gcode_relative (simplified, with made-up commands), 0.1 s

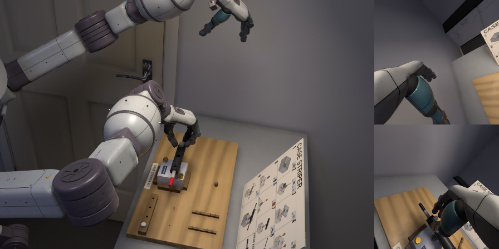R 782 24 166, 4 0 -100, 99 13 4, 19, tips 21 39 153, 34 79 154, 9 78 155. L 939 195 478, -16 34 -93, -99 -4 15, 119, tips 21 14 152, 30 -130 154, 6 -130 154. Base. Camera 548 -1089 1157, 17 76 -63, 98 -17 6

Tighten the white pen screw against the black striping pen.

T1 G91 G1 X0.0 Y0.0 Z0.0 A0.1 B0.0 C8.3 S17.7
